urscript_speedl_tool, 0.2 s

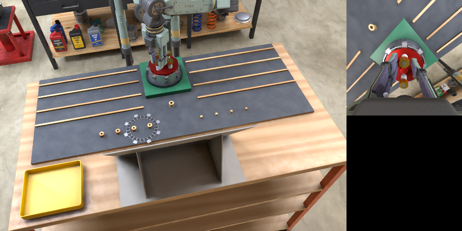R -83 787 881, 0 100 0, -84 0 54, 31. Base. Camera 926, -2 79 61, 100 3 0

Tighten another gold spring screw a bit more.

speedl(in_tool([-0.001, -0.001, -0.050, 0.00, 0.00, 0.00]), a=5)
rq_move(189)
set_base([0.000, 0.000, 0.00])
